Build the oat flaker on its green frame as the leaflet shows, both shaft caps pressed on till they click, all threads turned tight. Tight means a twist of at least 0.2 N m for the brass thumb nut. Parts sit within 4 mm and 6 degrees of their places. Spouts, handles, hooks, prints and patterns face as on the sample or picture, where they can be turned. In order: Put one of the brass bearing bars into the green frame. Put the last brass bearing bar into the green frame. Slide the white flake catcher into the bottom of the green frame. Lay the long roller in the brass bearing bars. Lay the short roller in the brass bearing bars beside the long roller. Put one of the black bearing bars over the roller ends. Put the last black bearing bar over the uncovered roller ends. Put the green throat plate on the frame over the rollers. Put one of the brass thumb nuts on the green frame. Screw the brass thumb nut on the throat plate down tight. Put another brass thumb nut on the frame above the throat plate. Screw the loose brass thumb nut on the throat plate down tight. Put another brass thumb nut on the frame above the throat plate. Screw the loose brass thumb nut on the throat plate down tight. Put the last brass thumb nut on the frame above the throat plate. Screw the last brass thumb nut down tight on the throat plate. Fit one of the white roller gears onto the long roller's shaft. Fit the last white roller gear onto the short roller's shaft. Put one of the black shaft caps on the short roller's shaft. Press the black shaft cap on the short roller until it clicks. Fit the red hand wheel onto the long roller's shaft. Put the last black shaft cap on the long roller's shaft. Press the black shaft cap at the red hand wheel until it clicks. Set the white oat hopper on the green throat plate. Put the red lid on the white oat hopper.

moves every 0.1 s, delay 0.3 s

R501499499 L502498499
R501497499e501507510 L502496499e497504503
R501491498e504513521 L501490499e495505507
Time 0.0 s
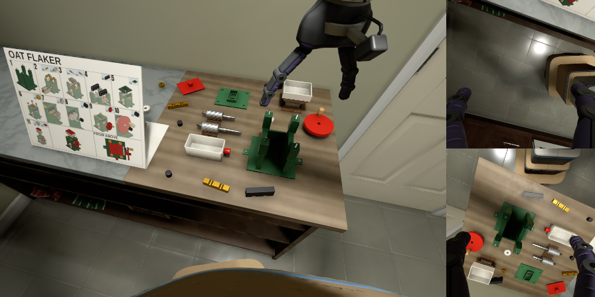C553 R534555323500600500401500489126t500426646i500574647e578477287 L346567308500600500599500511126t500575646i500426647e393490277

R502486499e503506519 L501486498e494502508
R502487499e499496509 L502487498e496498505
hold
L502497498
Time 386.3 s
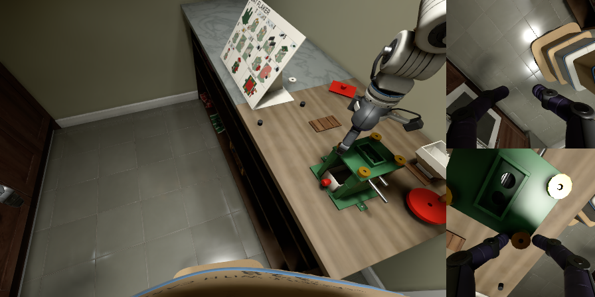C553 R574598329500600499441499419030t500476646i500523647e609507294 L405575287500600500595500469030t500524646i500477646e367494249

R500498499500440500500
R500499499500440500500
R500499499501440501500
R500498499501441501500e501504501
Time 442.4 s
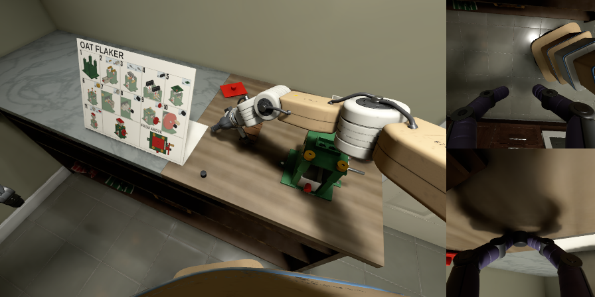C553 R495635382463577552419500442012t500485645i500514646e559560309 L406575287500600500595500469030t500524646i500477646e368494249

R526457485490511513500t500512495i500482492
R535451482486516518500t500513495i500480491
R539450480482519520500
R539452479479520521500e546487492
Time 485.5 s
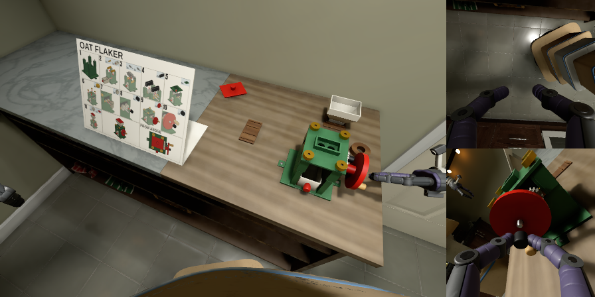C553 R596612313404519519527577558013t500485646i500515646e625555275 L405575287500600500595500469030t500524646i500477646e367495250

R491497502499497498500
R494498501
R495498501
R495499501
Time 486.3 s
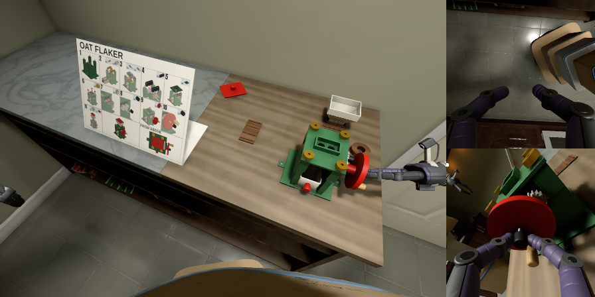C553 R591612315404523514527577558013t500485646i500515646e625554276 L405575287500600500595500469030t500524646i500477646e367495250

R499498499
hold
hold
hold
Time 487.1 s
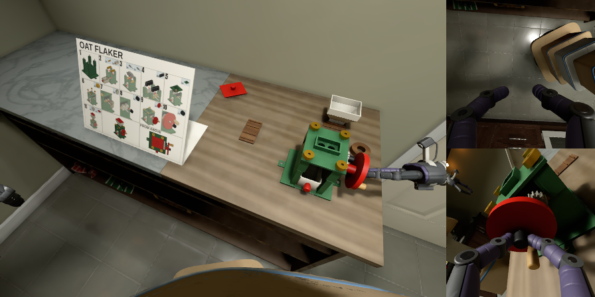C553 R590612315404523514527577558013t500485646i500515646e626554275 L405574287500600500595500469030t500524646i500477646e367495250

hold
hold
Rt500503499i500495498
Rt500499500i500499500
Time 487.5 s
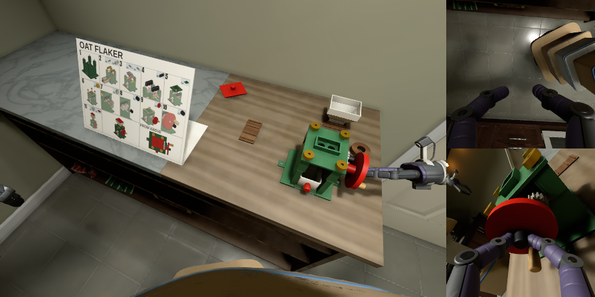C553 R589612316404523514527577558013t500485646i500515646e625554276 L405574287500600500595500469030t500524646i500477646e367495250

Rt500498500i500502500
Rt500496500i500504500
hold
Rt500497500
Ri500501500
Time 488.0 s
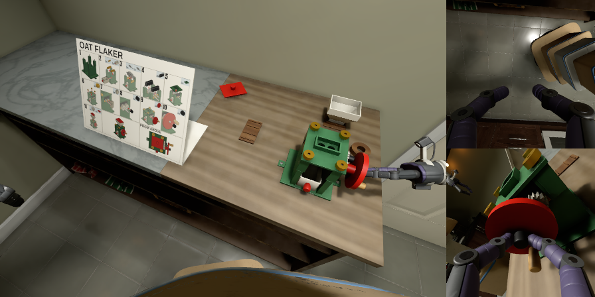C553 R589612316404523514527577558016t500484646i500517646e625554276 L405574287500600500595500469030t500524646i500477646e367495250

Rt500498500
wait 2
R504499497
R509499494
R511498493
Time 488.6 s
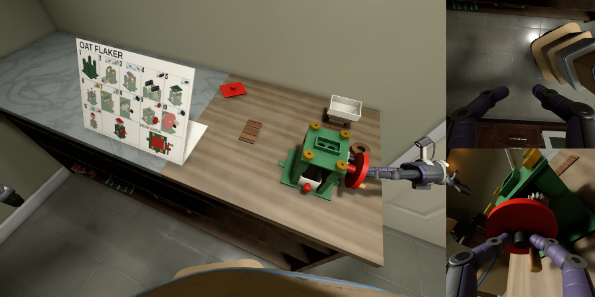C553 R589612316404523514527577558023t500480646i500519646e625554276 L405574287500600500595500469030t500524646i500477646e367495250

R510498494
R506498496
Ri500501500
hold
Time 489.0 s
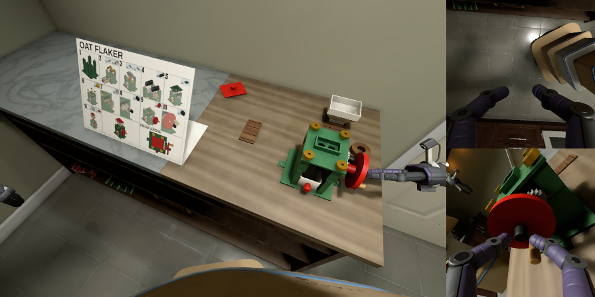C553 R593612314404523514527577558023t500480646i500519646e626552274 L405574287500600500595500469030t500524646i500477646e367495250

hold
R499499499501502501500t500504500i500496500
R499499499501503502500
R499499499502503502500t500504500i500496500
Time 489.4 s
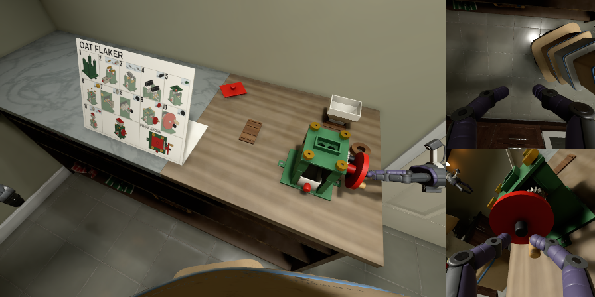C553 R594612313404523514527577558024t500480646i500520646e627552274 L405574287500600500595500469030t500524646i500477646e367495250

R499499499502503502500t500504500i500496500
Rt500504500i500496500
Rt500504500i500496500
Rt500504500i500496500
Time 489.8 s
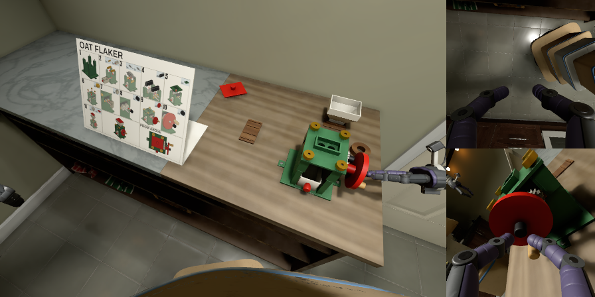C553 R594612314404520519527576559015t500485646i500516646e626554273 L405574287500600500595500469030t500524646i500477646e367495250

R498499499t500504500i500496500
R494499501t500504500i500496500
R491498502t500504500i500495500
R490498503t500504500i500495500e499503500
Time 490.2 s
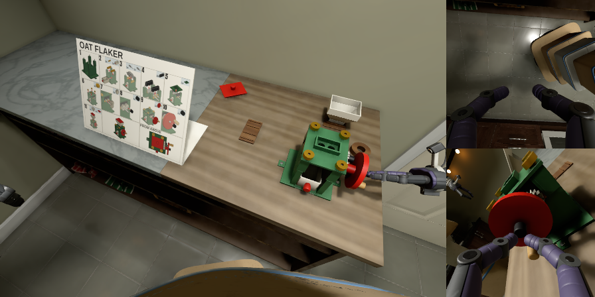C553 R594612314404519519527576559006t500489646i500512646e626555273 L405574287500600500595500469030t500524646i500477646e367495250

R489498503500500500500t500505497i500491496e500503499
R485498504t500506497i500490495e497505501
R483498506t500507497i500489495e496506503
R484498505t500508497i500487495
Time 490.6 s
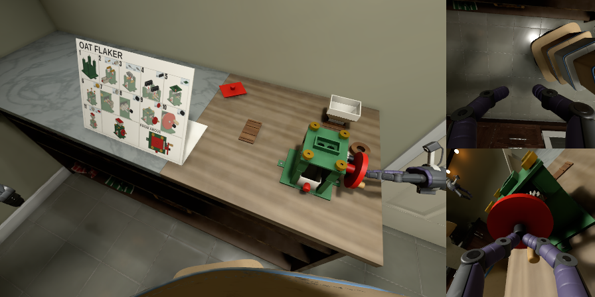C553 R592612315404520520528576558002t500491646i500510647e625555273 L405574287500600500595500469030t500524646i500477646e366495250

hold
R488499504t500509497i500484494
R492499502t500510496i500483493
R497498500t500511495i500482492e502499496
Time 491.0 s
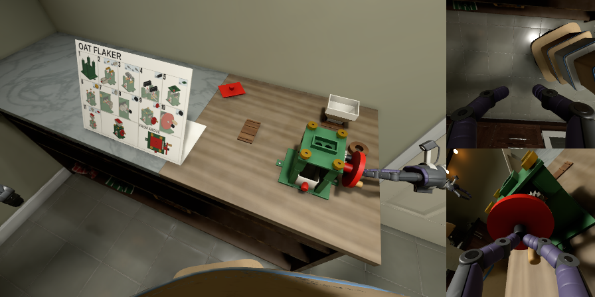C553 R590612316404520520528576558003t500491645i500511646e624556273 L404574287500600500595500469030t500524646i500477646e364495250

R502498497
R504498496t500513495i500480491
R505499496t500514494i500478490
Ri500477488
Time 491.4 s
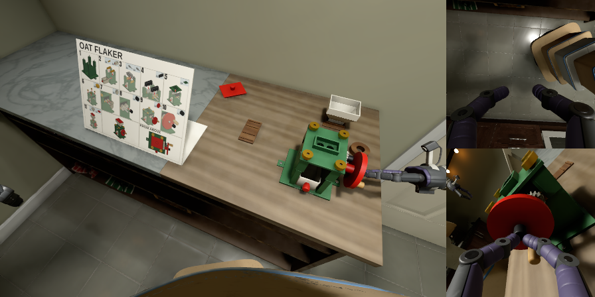C553 R592612315404520519527576558003t500491645i500510646e626555272 L404575287500600500595500469030t500524646i500477646e366495250

Rt500515492i500476487
R501498498t500516491i500475486
hold
Rt500517491i500474485
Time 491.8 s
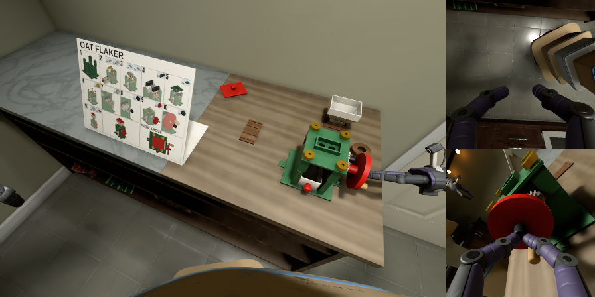C553 R594612314404519519527576559002t500491646i500510647e628555271 L405574287500600500595500468030t500524646i500477646e367495250

R502499497t500510494i500482490
R503499497t500498499i500497497
Rt500489500i500509499
Rt500486502i500515502
R499498499
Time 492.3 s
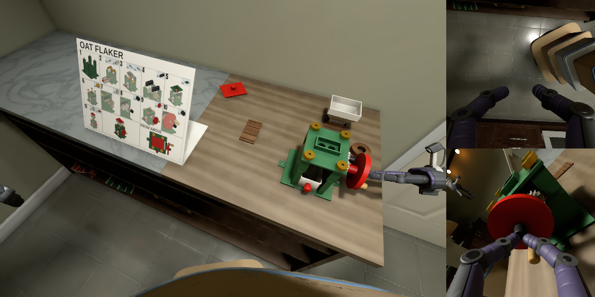C553 R594612314404519519527576558000t500492645i500509646e628554270 L405574287500600500595500469030t500524646i500477646e367495249

Ri500506501
hold
R498498499
R494499500
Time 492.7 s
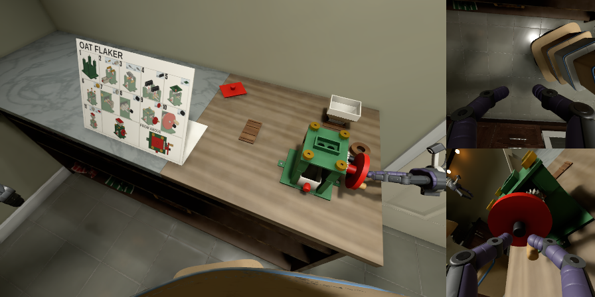C553 R594612314404519519527576558021t500480646i500518646e628554271 L405574287500600500595500469030t500524646i500477646e367495250

R490499502
R488498503
R490498503
R494498501
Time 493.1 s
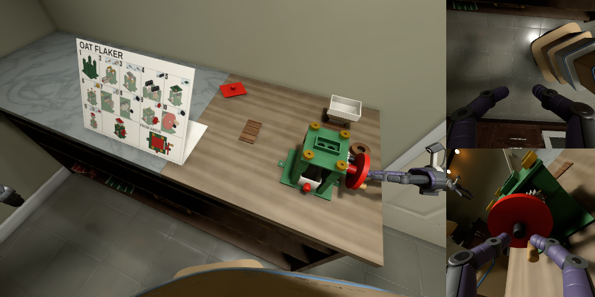C553 R592612314404519519527576558024t500479646i500520646e627555271 L405574287500600500595500469030t500524646i500477646e367495250

hold
hold
hold
Rt500505500i500496500
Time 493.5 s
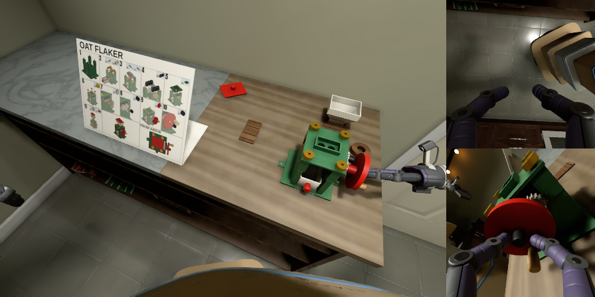C553 R590612315404519519527576558024t500479646i500520646e627556271 L405574287500600500595500469030t500524646i500477646e367495250

hold
Rt500505500i500496500
Rt500499500i500496500
Rt500499500i500496500
Rt500503499i500498499
R498499499t500508498i500493497
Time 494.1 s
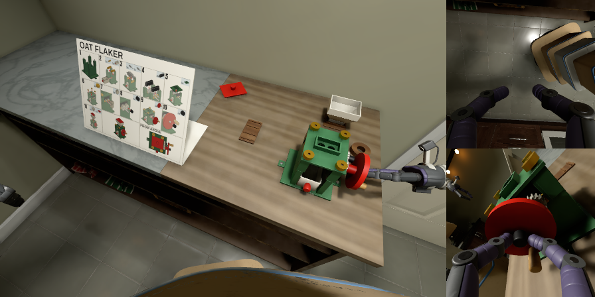C553 R590612315404519519527576558017t500483646i500517646e627556272 L405574287500600500595500469030t500524646i500477646e367495250

Rt500512496i500487494
Rt500512496i500485494
Ri500485494
hold
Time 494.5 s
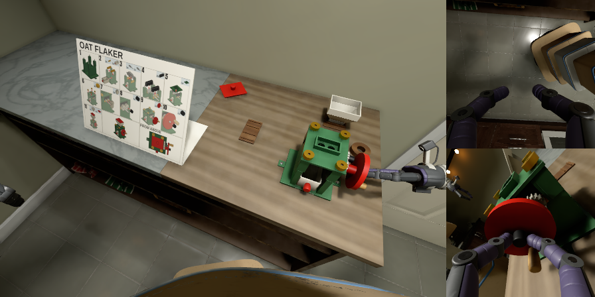C553 R590612315404519519527576558016t500483646i500515646e627556271 L405574287500600500595500469030t500524646i500477646e367495250

hold
R500498498
R501499498
R502499498
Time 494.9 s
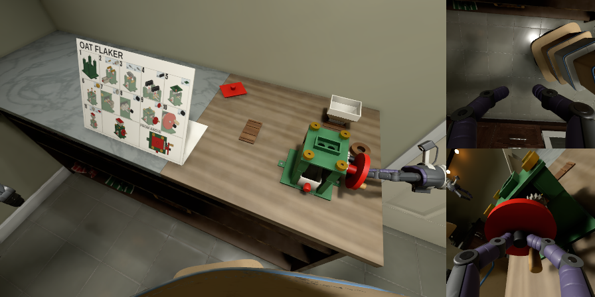C553 R590612316404519519527576558014t500484646i500514646e627556272 L405574287500600500595500469030t500524646i500477646e367495250

R502499497
hold
hold
hold
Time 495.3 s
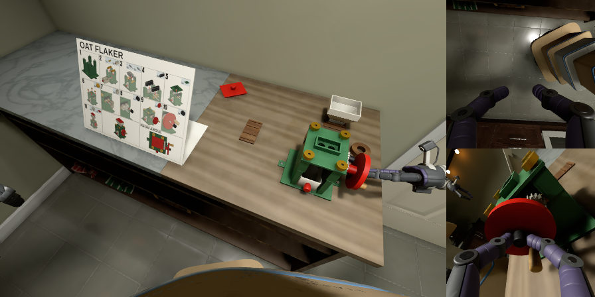C553 R591612315404519519527576558014t500484646i500514646e627556271 L405574287500600500595500469030t500524646i500477646e367495250

R499499499
R497499499
hold
hold
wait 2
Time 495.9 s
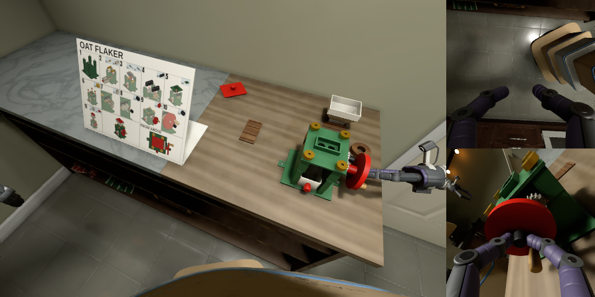C553 R590612315404519519527576558014t500484646i500514646e627556271 L405574287500600500595500469030t500524646i500477646e367495250

Rt500509496i500489496
Rt500503499i500496499
Rt500499500i500501500
Rt500497500i500503500
Rt500497500i500504500
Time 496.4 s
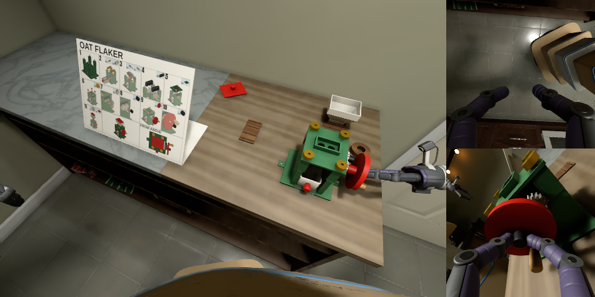C553 R590612315404519519527576558014t500484646i500514646e627556271 L405574287500600500595500469030t500524646i500477646e367495250

hold
Rt500499500i500501500
R499498499
hold
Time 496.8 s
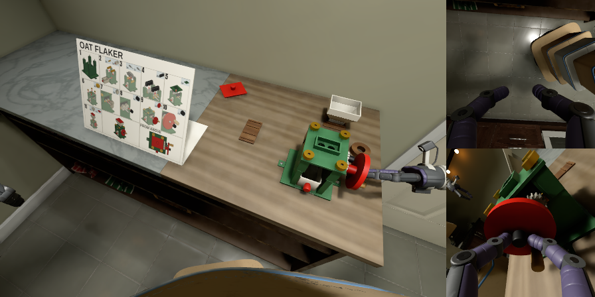C553 R590612315404519519527576558021t500481646i500518646e627556271 L405574287500600500595500469030t500524646i500477646e367495250

hold
hold
R504498497
R509498495
R510498494t500499500i500501500
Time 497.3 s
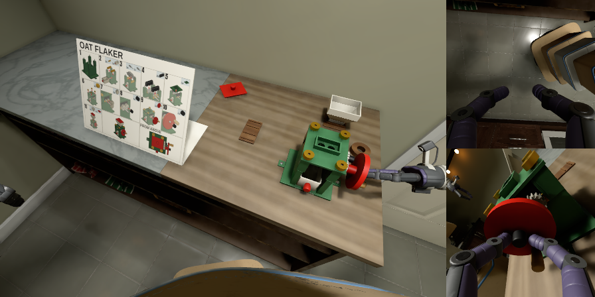C553 R590612315404519519527576558022t500480646i500518646e627556271 L405574287500600500595500469030t500524646i500477646e367495250

R509499494
R505499496
hold
Ri500501501
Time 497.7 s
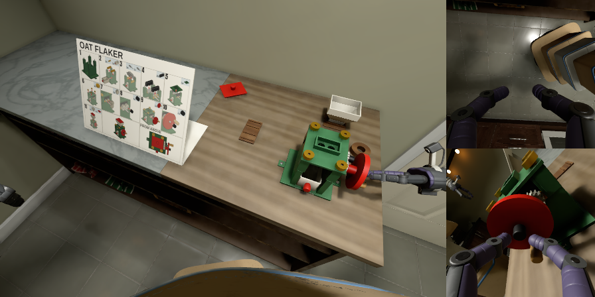C553 R593612314404519519527576558022t500480646i500518646e627555271 L405574287500600500595500469030t500524646i500477646e367495250

hold
Rt500506499i500496500
R498498499t500506500i500494500
hold
R498498499t500505500i500495500
Rt500505500i500495500
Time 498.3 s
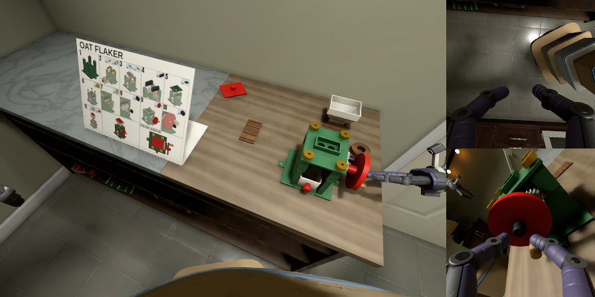C553 R595612313404519519527576558020t500482646i500518647e628554270 L405574287500600500595500469030t500524646i500477646e367495250

Rt500505500i500494500
Rt500505500i500495500
Rt500505500i500494500
R498498499t500501499i500498499
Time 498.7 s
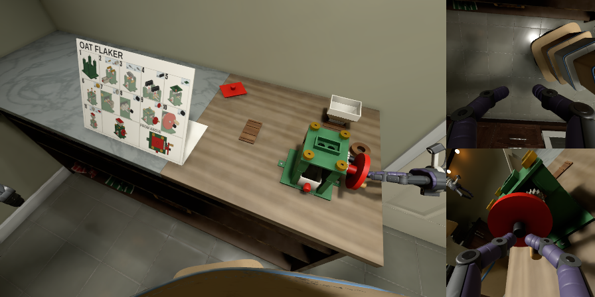C553 R594612313404520519527576558007t500488646i500512647e628554270 L405574287500600500595500469030t500524646i500477646e367495250

R495498500t500508496i500487494
R492498502t500519490i500473484
R490498503t500528483i500462472
R489499503t500529481i500460469
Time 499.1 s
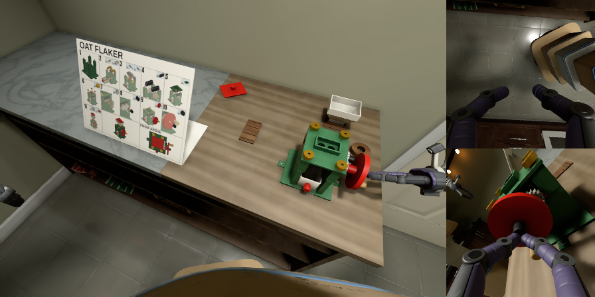C553 R594612314404519519527576558000t500492646i500507647e628555270 L405574287500600500595500469030t500524646i500477646e367495250

R487499504500500500500e498506500
R484499506i500461470e498507499
R481500507e496508501
R478500508e495509503
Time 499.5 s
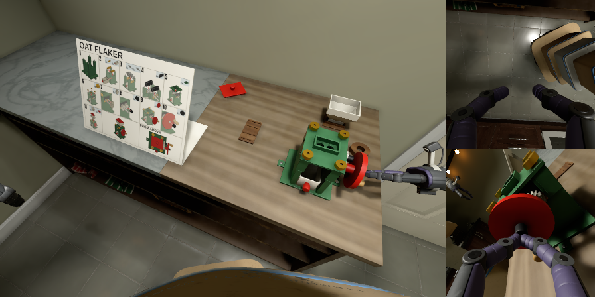C553 R592612315404519520527576558000t500495644i500505645e627555271 L405574287500600500595500469030t500524646i500477646e366495250

R495497500500500500500t500527483 B500500500
R495497500
R494498501
R494499500500500500500t500525485i500463474
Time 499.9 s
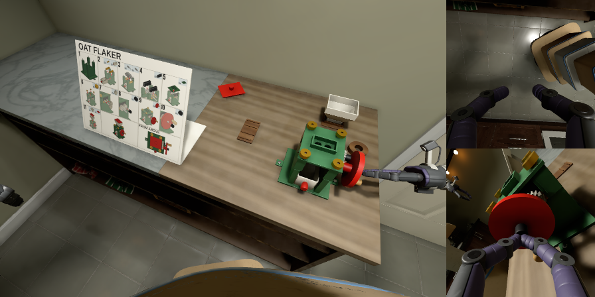C553 R590612316404520520528577558000t500495644i500505645e625556270 L404574288500600501595500469030t500524646i500477646e364495251

Rt500522488i500468479
Rt500518491i500473484
R495499500t500514493i500478488
R496498500t500509495i500485492
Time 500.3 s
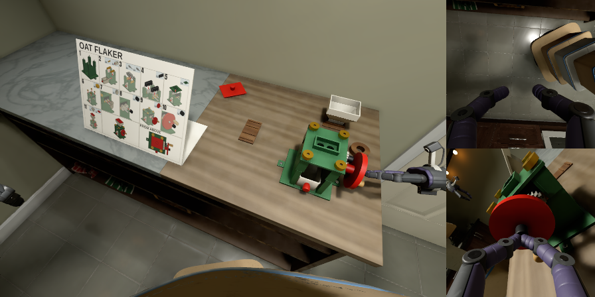C553 R592611314404520521529577557000t500495644i500505645e628555269 L405575287500600500595500469030t500524646i500477646e366495250

R497498499t500505497i500492496
R498498499t500502498i500496498
R499498498t500503498i500495498
R500499498t500501499i500499500
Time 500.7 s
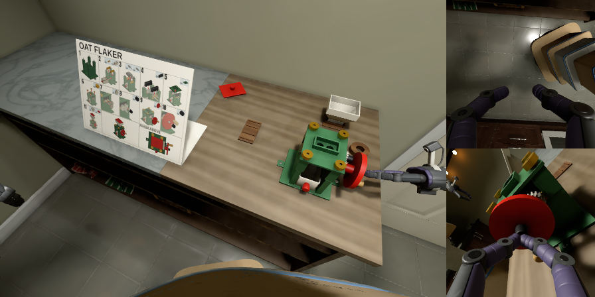C553 R592611314404521521529577557000t500494645i500505645e628555269 L405575287500600500595500469030t500524646i500477646e366495250

R502500498501499500500t500498501i500503502
R504501497501498501500
R504500497
Rt500501501i500500501
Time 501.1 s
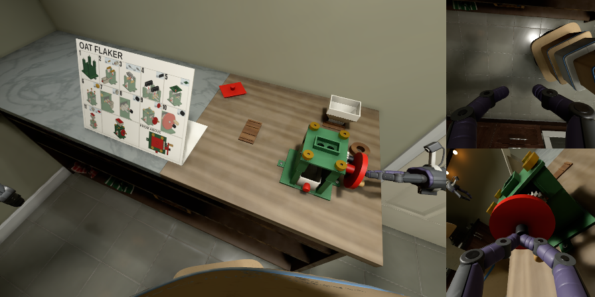C553 R592612314404520520528577558000t500492645i500506645e628555269 L405575287500600500595500469030t500524646i500477646e367495250

Ri500499500
Rt500503500i500498500
Rt500499499i500500499
R498499499t500496500i500503500
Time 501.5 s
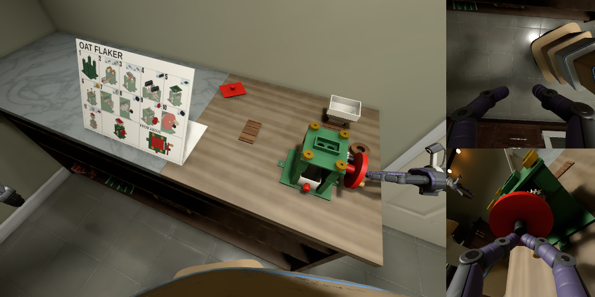C553 R594612314404519519527576559000t500491646i500508647e628554269 L405575287500600500595500469030t500524646i500477646e367495250

R498499500500501500500t500490500i500509500
Rt500488500i500513500
Ri500511500
hold
Rt500499500
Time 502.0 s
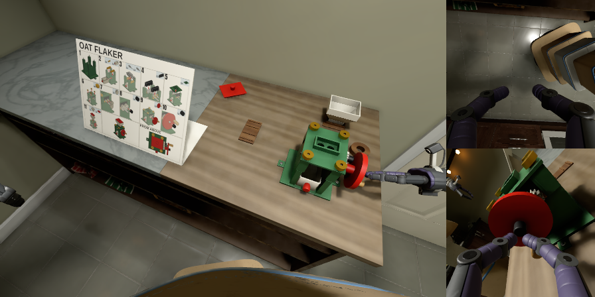C553 R594612314404519520527577558010t500486646i500512647e628554269 L405575287500600500595500469030t500524646i500477646e367495250

Ri500501500
R498498499
R494498501
R490498502
R488499503
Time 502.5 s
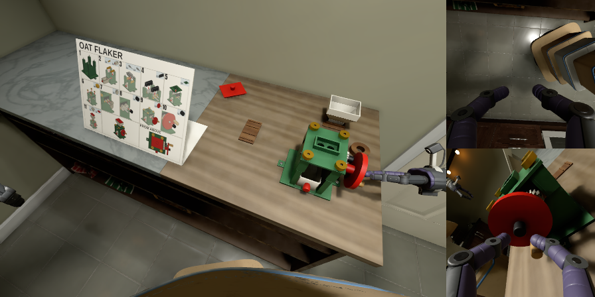C553 R594612314404519520527577558025t500479646i500521647e628555269 L405575287500600500595500469030t500524646i500477646e367495250

R489498503
R493498501
hold
hold
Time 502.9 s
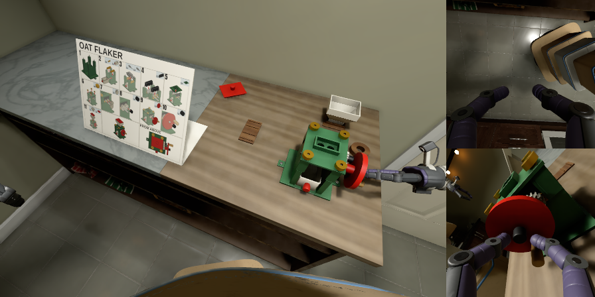C553 R590612316404519520527577558025t500479646i500521647e628556270 L405575287500600500595500469030t500524646i500477646e367495250

hold
Rt500504500i500495500
hold
Rt500504500i500495500
Rt500505500i500495500
Rt500499500i500495500
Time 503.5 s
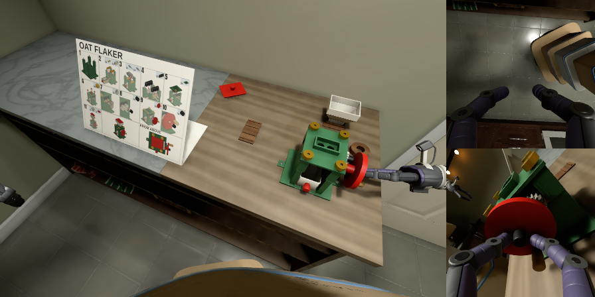C553 R589612316404519520527577558021t500481646i500519647e627557270 L405575287500600500595500469030t500524646i500477646e367495250

Rt500502499i500497499
Rt500506497i500491496
Rt500511496i500486494
Rt500512496i500485493
hold
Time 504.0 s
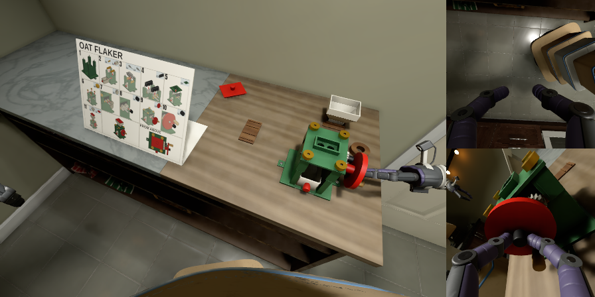C553 R589612316404519520527577558016t500483646i500515647e627557270 L405575287500600500595500469030t500524646i500477646e367495250

Ri500484493
hold
hold
R502498498
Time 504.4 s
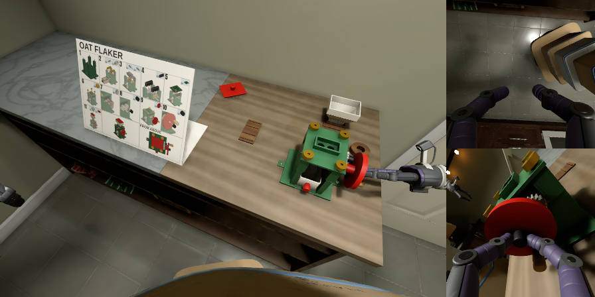C553 R589612316404519520527577558014t500484646i500514646e627557270 L405575287500600500595500469030t500524646i500477646e367495250

R503498497
hold
hold
R500499498
hold
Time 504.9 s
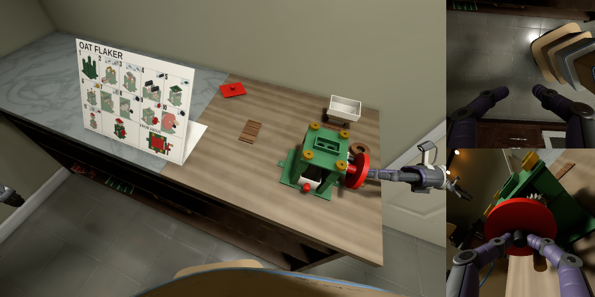C553 R590612316404519520527577558014t500484646i500514646e628556270 L405575287500600500595500469030t500524646i500477646e367495250

hold
Rt500508497i500488496
Rt500503499i500496499
Rt500499500i500501500
R500498499t500497500i500503500
Rt500496500i500504500
hold
Rt500499500
Ri500502500
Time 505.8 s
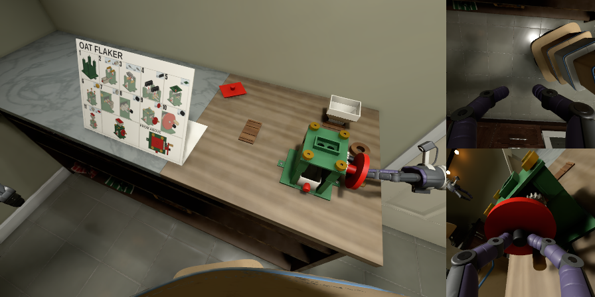C553 R590612315404519520527577558019t500481646i500516647e628556270 L405575287500600500595500469030t500524646i500477646e367495250

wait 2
R509498496501500499500t500489500i500511500
R518497495504500497500t500477500i500523500
R524495503511500491500t500467500i500533500
R523495515519500485500t500468499i500534499
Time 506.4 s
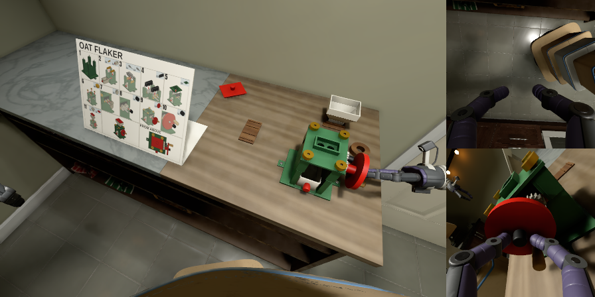C553 R590612315404519520527576558024t500479646i500520647e628556270 L405575287500600500595500469030t500524646i500477646e367495250

R520494524524499480500t500479499i500523499
R515494527525498478500
R513495527525496477500t500497500
R511496524524495476500
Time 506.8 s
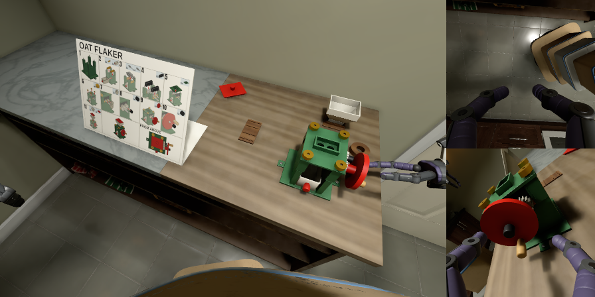C553 R601611320409532525540554574101t500441646i500558647e630550268 L405575287500600500595500469030t500524646i500477646e367495250

R511495524524493475500
R510495522523492474500
R509495522521491475500
R509495521520490474500
